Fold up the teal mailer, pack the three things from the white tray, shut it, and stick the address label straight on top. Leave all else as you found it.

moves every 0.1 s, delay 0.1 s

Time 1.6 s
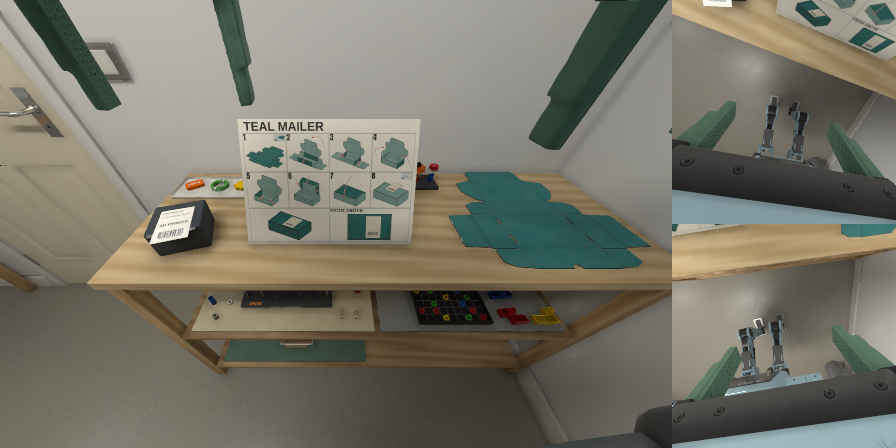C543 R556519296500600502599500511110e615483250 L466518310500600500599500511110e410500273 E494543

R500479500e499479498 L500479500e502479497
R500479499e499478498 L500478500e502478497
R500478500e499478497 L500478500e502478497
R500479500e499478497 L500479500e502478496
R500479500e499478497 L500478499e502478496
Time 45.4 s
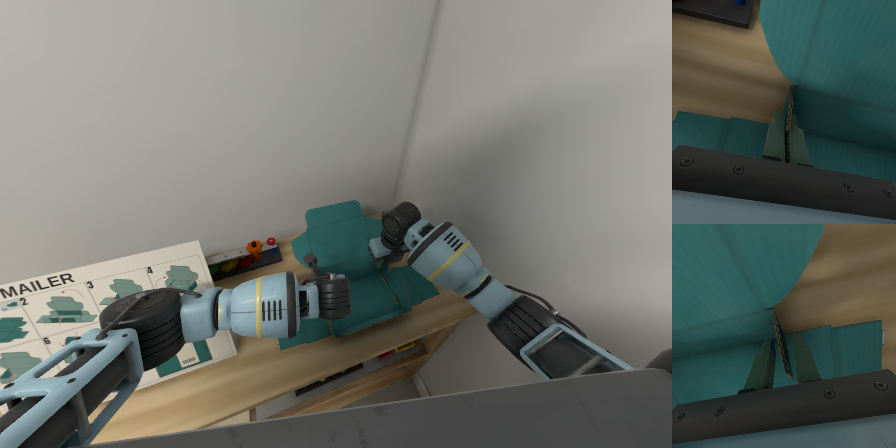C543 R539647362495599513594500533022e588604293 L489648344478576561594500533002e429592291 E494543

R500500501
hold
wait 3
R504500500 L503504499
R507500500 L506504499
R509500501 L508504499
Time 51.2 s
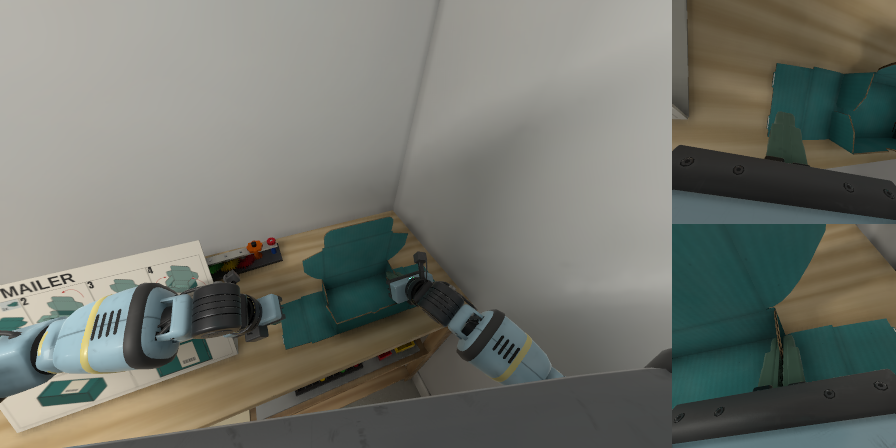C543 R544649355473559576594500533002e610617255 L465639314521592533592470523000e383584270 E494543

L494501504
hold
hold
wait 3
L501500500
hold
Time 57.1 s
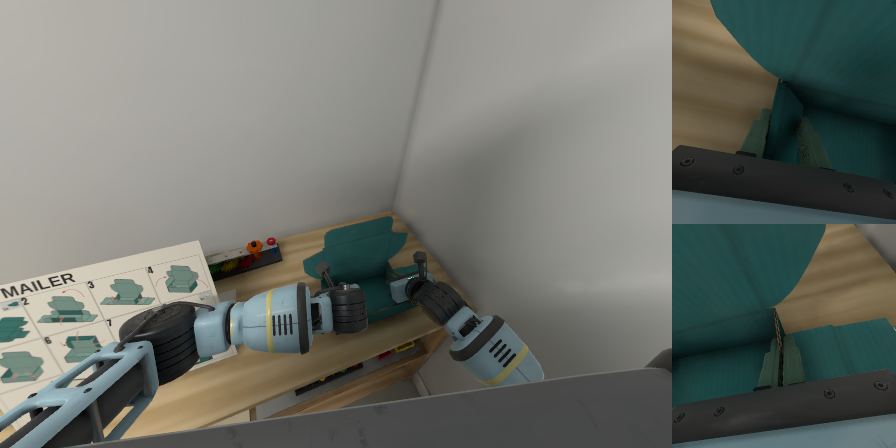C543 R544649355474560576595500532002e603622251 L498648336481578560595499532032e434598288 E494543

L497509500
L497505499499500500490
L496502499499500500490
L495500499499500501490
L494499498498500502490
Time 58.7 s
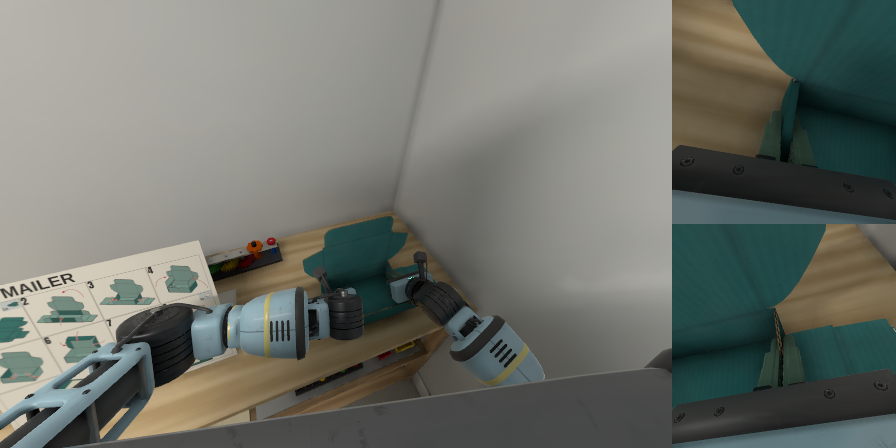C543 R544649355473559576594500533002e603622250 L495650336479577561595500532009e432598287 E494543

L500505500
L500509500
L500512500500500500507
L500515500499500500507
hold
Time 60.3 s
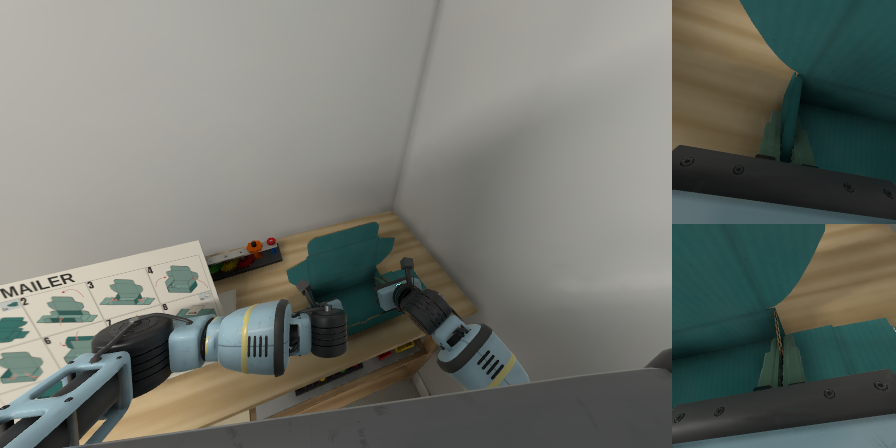C543 R533649349471560575593500536002e599625249 L485653327478577559593499536009e424600284 E494543

R464502482501496501500 L468501476499496500500
R464502481501496501500 L468501476499497501500e472500487
R464502481501496501500 L468501476499497501500e472498487
R464502481501496501500 L468501476499497500500e472498485
R465502481501496501500 L469501476500496500500e472498483
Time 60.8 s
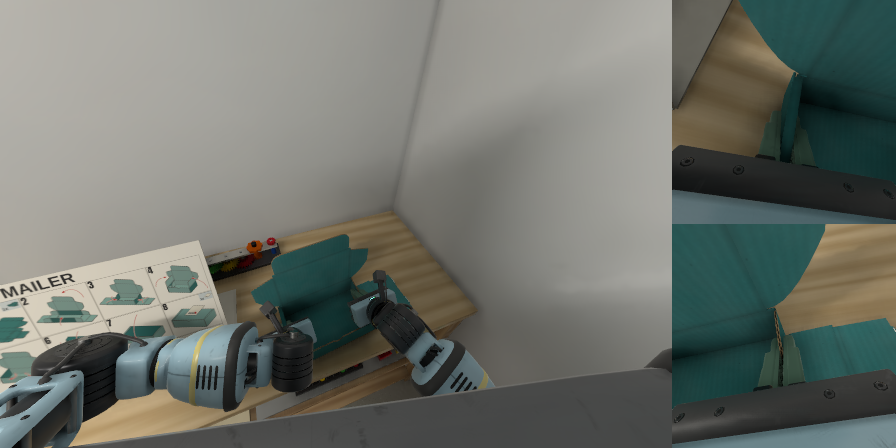C543 R514649339466559573591500542002e588629245 L468652314473577558591500542009e408601277 E494543

R465502482501496501500 L469501476499496500500e474498483
R471502486501497501500 L475501481e479497485
R479502489501498501512 L482502486499498500500e485498489
R489502494 L491501493
R496502498501499501500 L497501498
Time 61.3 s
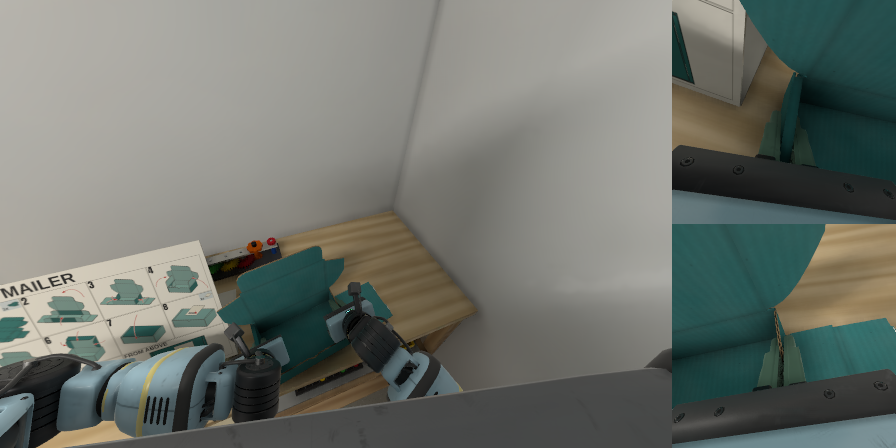C543 R501649332462559571588500547003e578631242 L455652305471577556588499547009e396600269 E494543

hold
R499503500
R494504497
R490503493
R497497485
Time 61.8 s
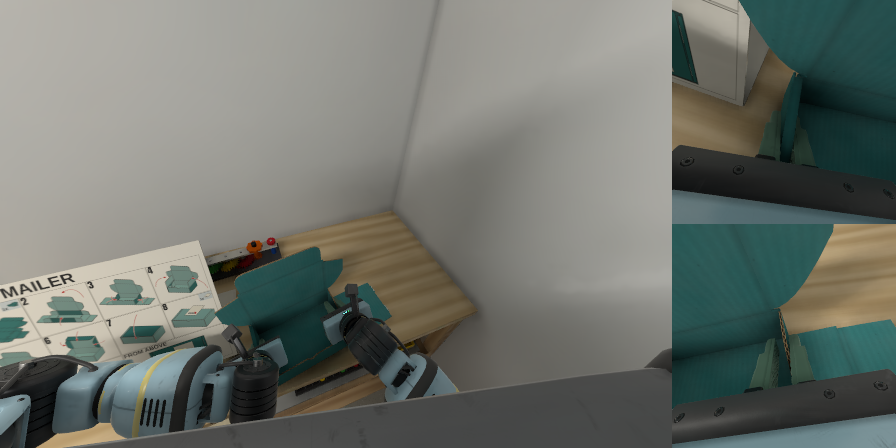C543 R498648331461559571588500548014e576631242 L454652304471577556588500547009e395600268 E494543

R508488478499500500500
R518478476495499500500
R526475480489497499500
R528481493482496498500
R527488505477495497486
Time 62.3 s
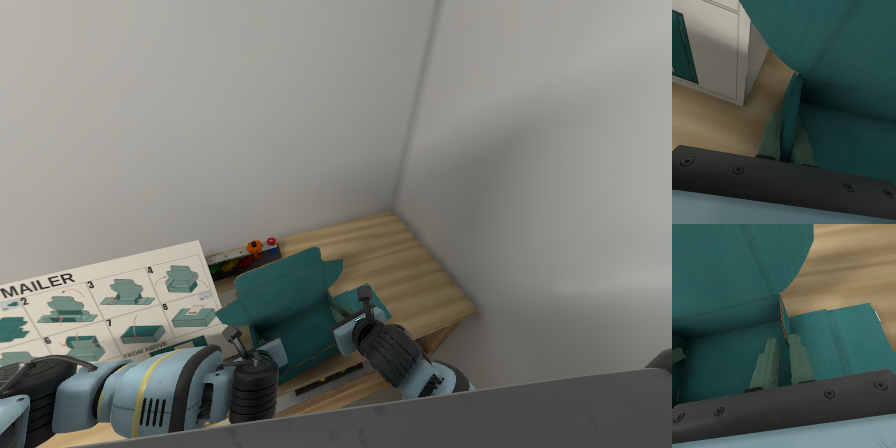C543 R506640320460567563587505550014e582631238 L454652304471578556588500547009e395600268 E494543

R526492511475494496500
R527493513475493496500
R530494516475494497500
R535496521476495497500
R539502527483496498500
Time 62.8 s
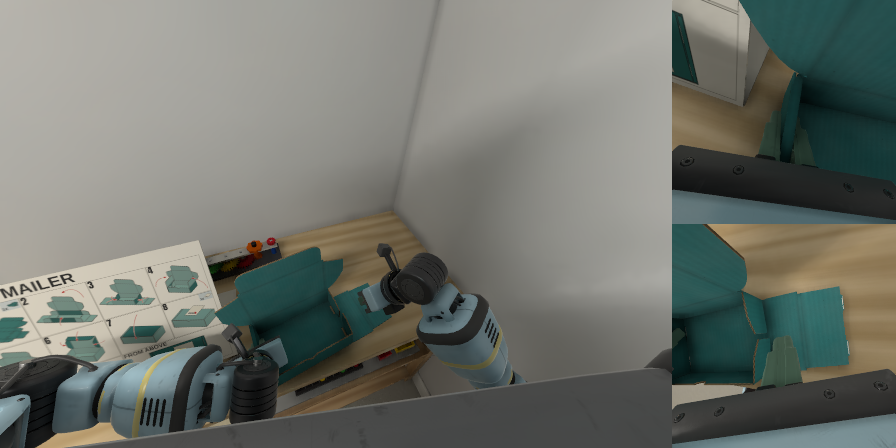C543 R521636327460589523582523552000e585626260 L455652304471578556588500547009e395600268 E494543

R539507531490497499500
R534509527495499500500
R525507520497500500500
R513504510
hold
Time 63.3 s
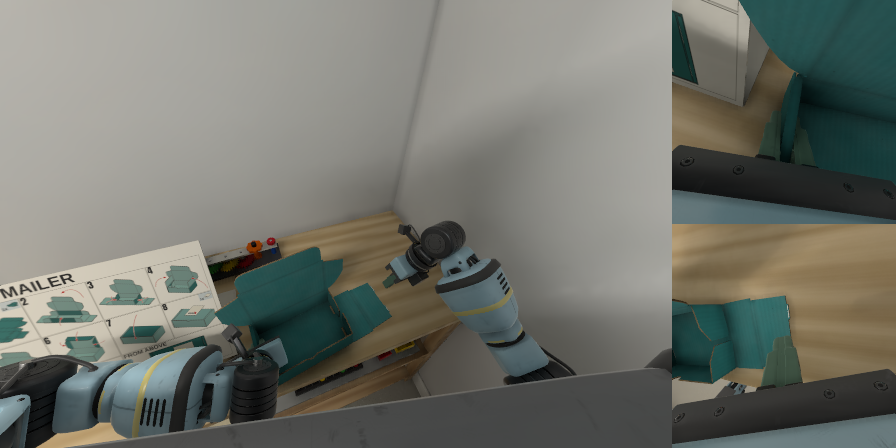C543 R538639340461592507581530551000e591619272 L454652304471578556588500547009e395600268 E494543

hold
hold
hold
R499505501499499501500 L499502500501500497500
R498509501 L499502500503500494500
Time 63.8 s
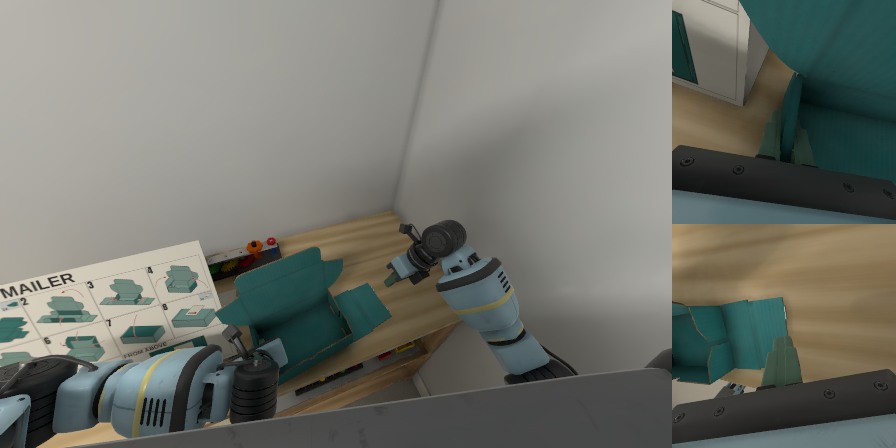C543 R538639340461592508581530551000e592619272 L455652304471578556588500547009e395600268 E494543

R497510501498499502500 L499502499504500492500
R497510500498499503500 L498502499504500492500
R497509501499498503500 L498502499504500492500
R496509500498498503500 L498502499504500493500
R489504496496497508500 L499502499502500496500
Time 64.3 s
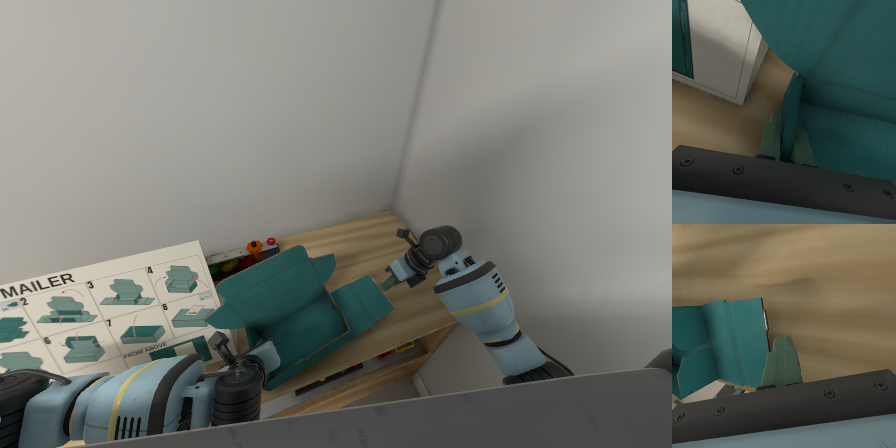C543 R537645341457590504578535552000e591619272 L454652304482576562587483546009e389599263 E494543

R482499491493496513500 L499502500500500500500
R483493491492496516500 L500502500497500505500
R487488494492496516500 L501502500495500509500
R486488493493496513500 L503502501494500510500e517503516
R485488493494497509500e497499503 L503502501495500510500
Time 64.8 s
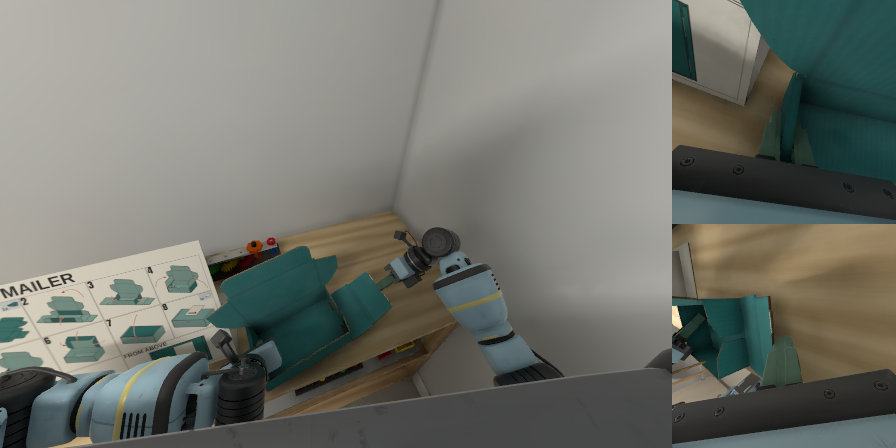C543 R530642337436576489562559551000e587620272 L454652304476577559588491547009e390599264 E494543

R480487490496497507500e500498503 L502501501496500506500
R476486487497498506500e496501500
R473486485498499504500
R472488485 L500501501500500500500
R471490485
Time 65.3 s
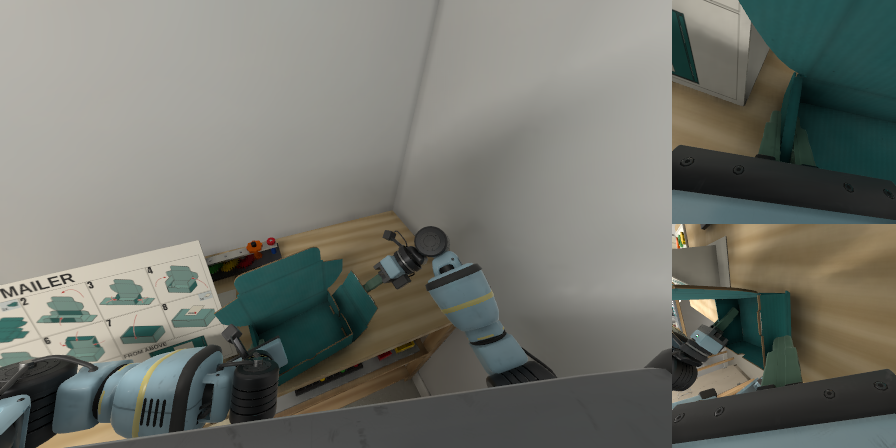C543 R518635331429569483554568549000e585621272 L454652304471578556588500547009e395600268 E494543

R473492486
R483496491
hold
R500500500
hold
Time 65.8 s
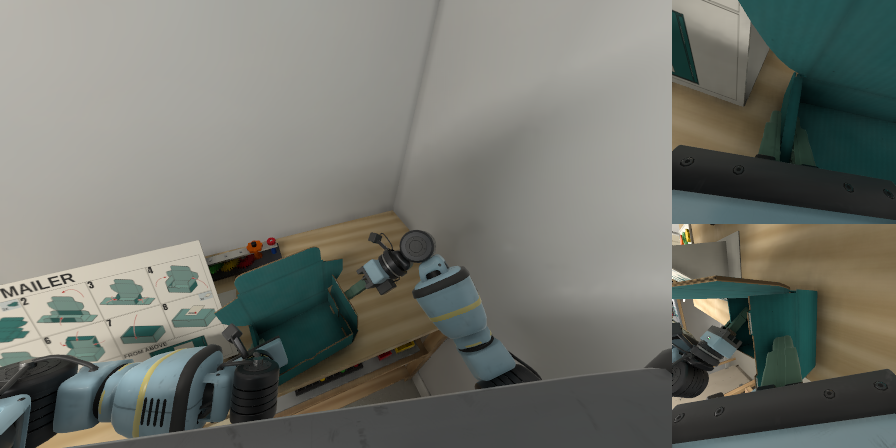C543 R509632326429569483554568549000e580623271 L454652304470578556588500547009e395600268 E494543

L500501500
hold
R495502503502500501522
R487506508506500503500
R482509513509500505539
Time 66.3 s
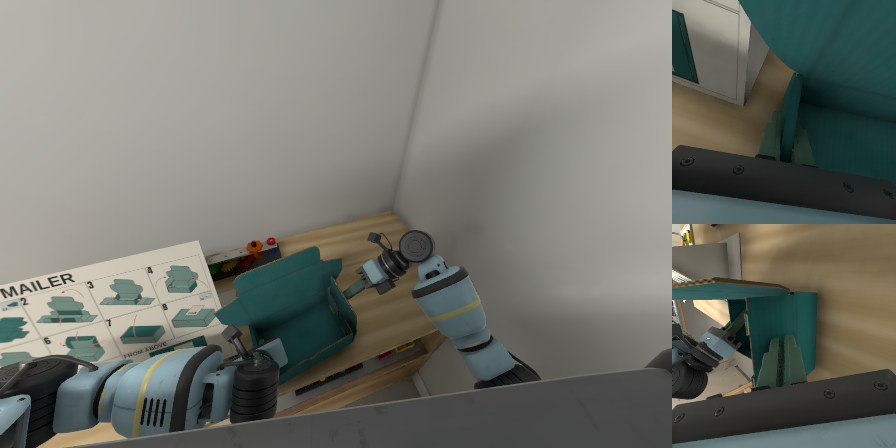C543 R507633327429568484553568551012e579623271 L454652304470578556588500547009e395600268 E494543

R483510514510500506500
R487511503509501504513
R493512483
R494514476506504493500
R492513485512509484500
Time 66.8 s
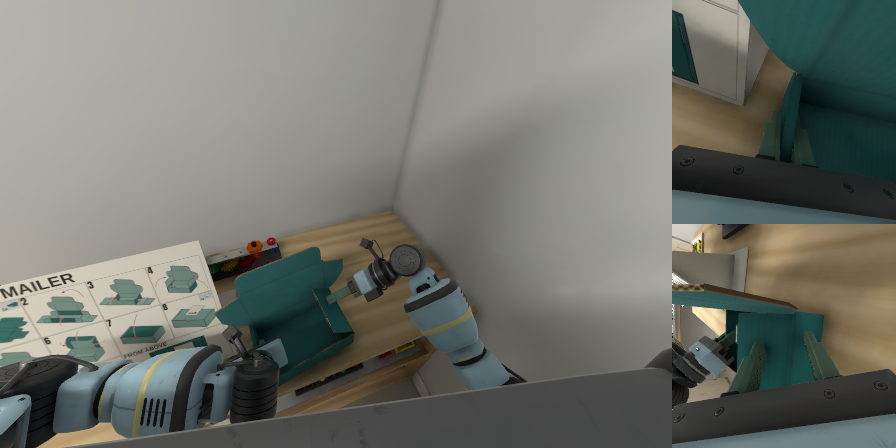C543 R501638327425565495550563559046e577625266 L455652304471578556589500546009e395600268 E494543

R491513496517513478497
R494514503520516476500e489505488
R496513504519515480497
R498510504515511486500
R499510504511508490497
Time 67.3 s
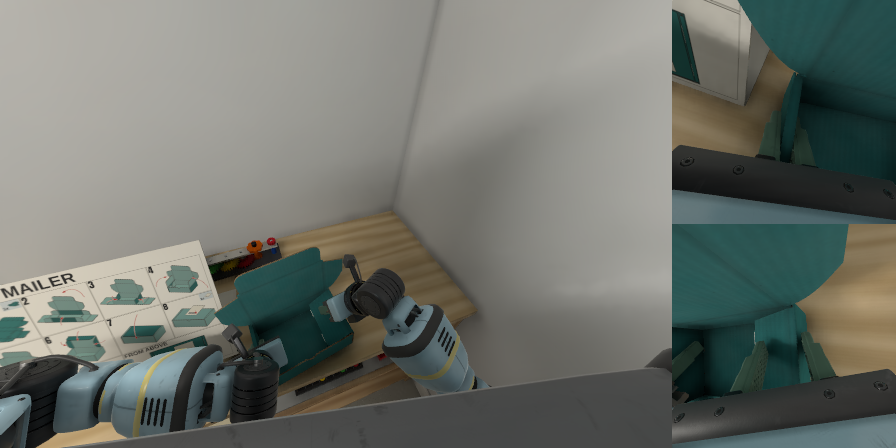C543 R498644326456583534580520556042e574628259 L454652304470578556588500547009e395600268 E494543

R499511505509508492500
R499512505510507494490
R501513505511506497490
R499514502509503500500
R500515501
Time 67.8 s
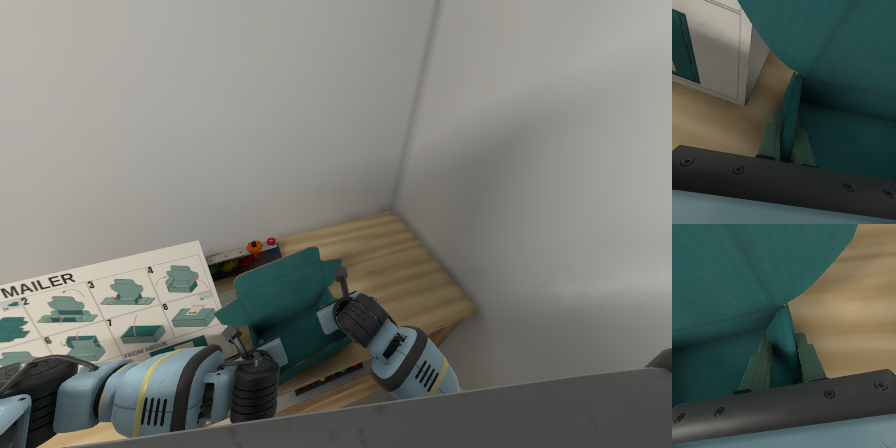C543 R498648329470578555588500547030e572630254 L454652304470578556588500547009e395600268 E494543

R501512501500500500495 L501501501
R502508501499501500496
R502506501499501500490
R504503501499500500490
R505501502499500499490
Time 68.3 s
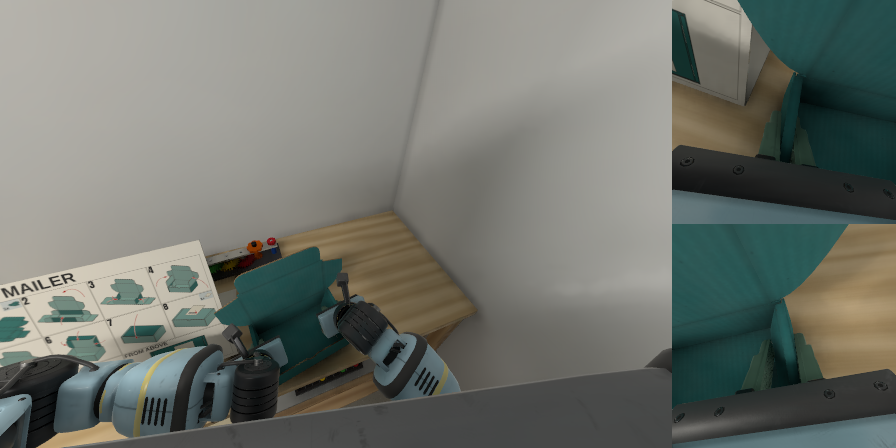C543 R498650329469576557588500547026e573630252 L454652304470578556588500547009e395600268 E494543

R505499502500500498490
R504498502500500498490
R502499501500500498491
R501500501500501499493
R499500500500500499495
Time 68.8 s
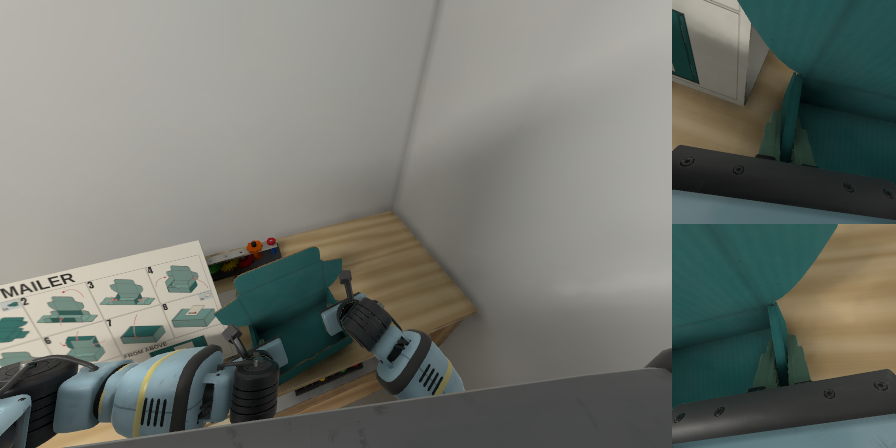C543 R500650330470577556588500547010e574630252 L454652304470578556588500547009e395600268 E494543

R499500500500500500495
hold
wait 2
R499500499500500500507
R499501499
R499504499
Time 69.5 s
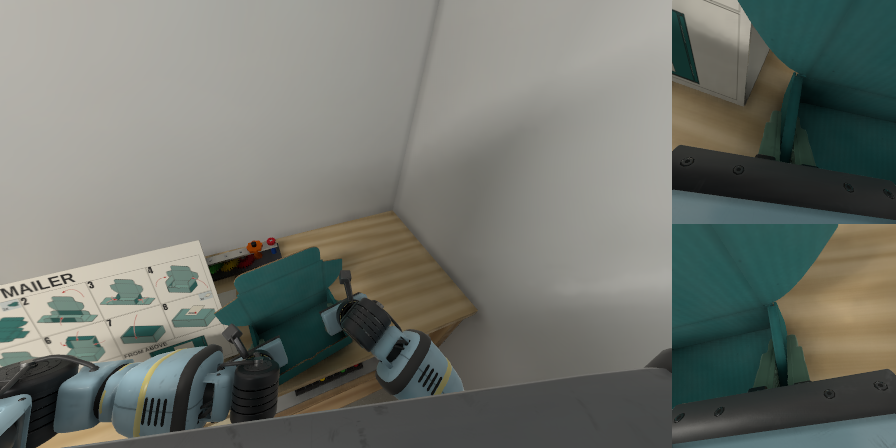C543 R500650330470577557588499547009e574630252 L454652304470578556588500547009e395600268 E494543

R499509499
R499513499499500500507
R499516499499500500507
R499514499
hold
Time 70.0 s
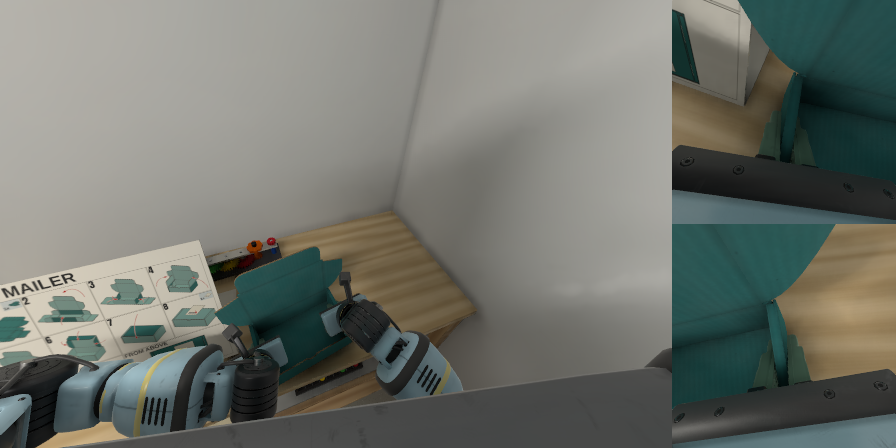C543 R500652330470577557588499547010e574630252 L454652304470578556588500547009e395600269 E494543

hold
hold
R499504499500500500490
R499501499500500500515 L500500501499500500516
R499500499
R499500500500500500500 L500499501
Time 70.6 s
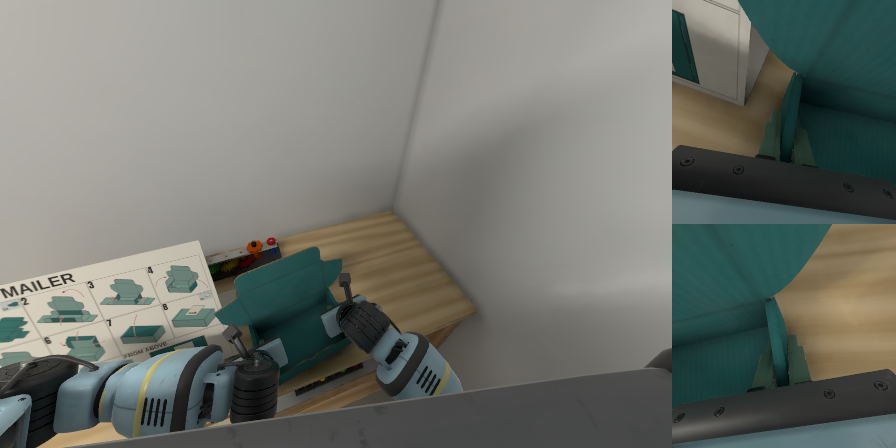C543 R500652330470577557588499547018e574630251 L454652304470578555588500547014e395600268 E494543

hold
R500499500 L500498500
R501489500 L500490500498500499500
R501475499 L500479500496500497500
R501462499 L499469501494499496500
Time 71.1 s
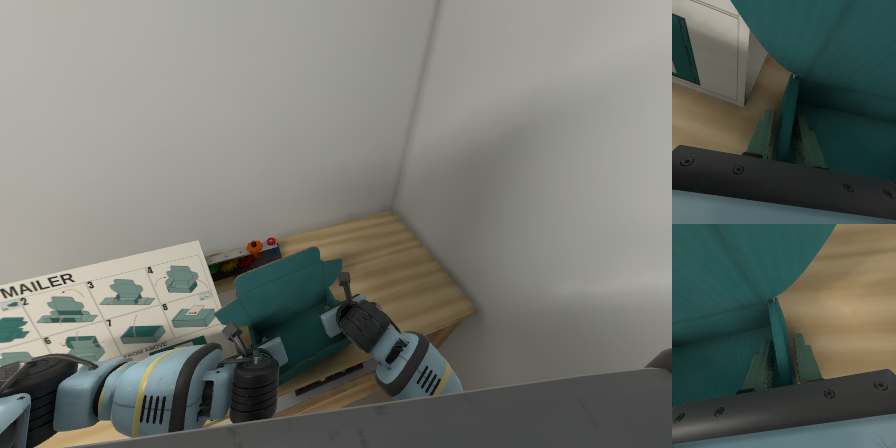C543 R500650330471577556588499547025e574630252 L455650304471579554588500547025e395599269 E494543

R503456500499500499500 L499464501493499496500e494484509
R506462502498499499500 L499468501494500497500e495485510
R506473503497499499500 L500477500495500498500e497490507
R504487502 L500489500497500499500
hold
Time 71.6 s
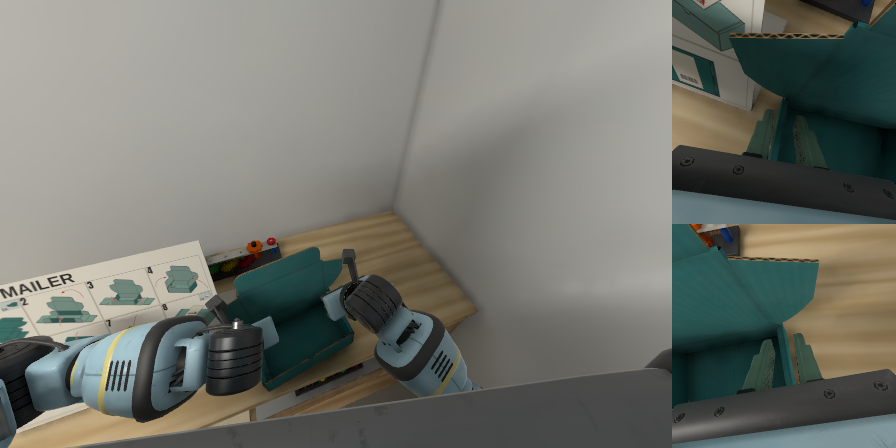C543 R502631330471579554588500548025e571628260 L454634304476586546588500548025e392593272 E494543

L500501500
hold
hold
B497503496
B491507490
B483513482
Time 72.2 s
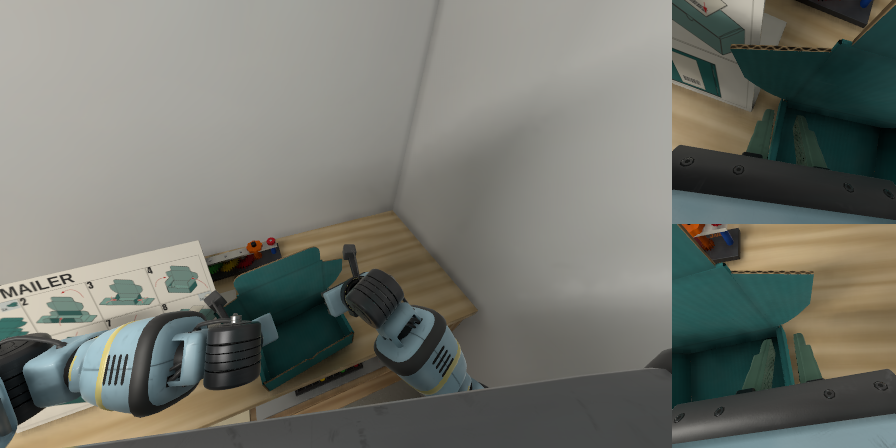C543 R503630330471579554588500548025e570628260 L454633304476586545588500547025e391592272 E494543

B476518475
B471523468
B466527463
R500500500 B461531457
B458534453
